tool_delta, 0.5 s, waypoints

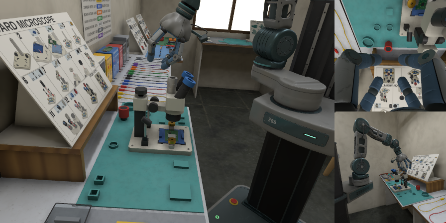R -17 184 787, -44 90 1, -64 -30 -71, 51, tips 0 -35 157, 34 0 158, 0 35 157, -35 0 158. Base. Camera 1215, 3 43 90, 100 -7 0

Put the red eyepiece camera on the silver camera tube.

R482505703497499502501i500500500m500500500r500500500 B500500500
